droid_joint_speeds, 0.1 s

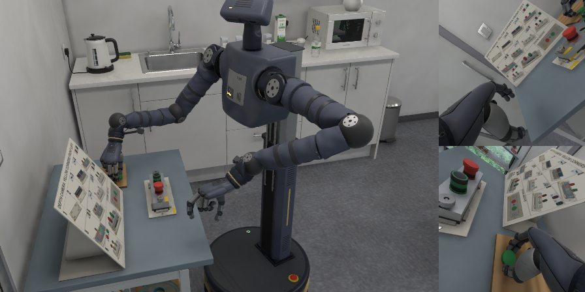R joints 26 25 -19 87 -129 73 146, 569 -192 27, 0 0 -100, 64 77 0, 28, tips 15 23 125, 24 66 126, 6 67 125, -10 40 59, -21 39 53. L joints 22 91 -56 133 1 -34 69, 439 329 122, 34 10 -94, -89 36 -29, 66, tips 15 -6 125, 24 -87 125, 7 -87 125, -10 -40 66, -21 -39 59. Torso joints 745. Base. Camera 873 1213 897, -43 -77 -48, -87 50 -2

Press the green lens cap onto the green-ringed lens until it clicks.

[-0.25, 0.06, 0.06, 0.66, 0.00, -0.07, 0.08, 0.86, 0.000, -0.031, 0.010, 0.008, 0.018, 0.004, 0.001, 0.010, 0.000, 0.000, 0.000, 0.000, 0.000, 0.000, 0.000, 0.00, 0.02, -0.01, 0.01, -0.02, 0.00, 0.03, 0.31, 0.000, 0.000, 0.000, 0.000, 0.000, 0.000, 0.000, 0.000, 0.000, 0.000, 0.000, 0.000, 0.000, 0.000, 0.000, 0.000, 0.000, 0.000, 0.00]
